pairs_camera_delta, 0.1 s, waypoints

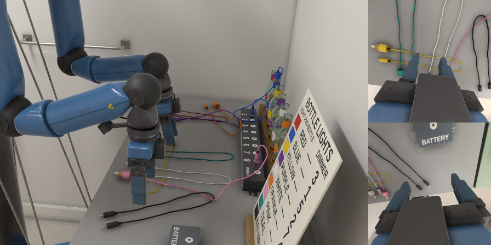R -89 139 906, -3 90 43, -12 43 -90, 94. L -38 42 1222, 19 90 40, -10 42 -90, 46. Base. Camera 675, 3 -90 -43

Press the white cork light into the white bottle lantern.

R: position x=+0 y=+0 z=+0 rotation rx=-0.2 ry=+0.0 rz=+0.0 | L: position x=-89 y=+23 z=+9 rotation rx=+2.4 ry=-10.4 rz=+20.5 | base forward=+0 left=+1 turn_left=+0.0
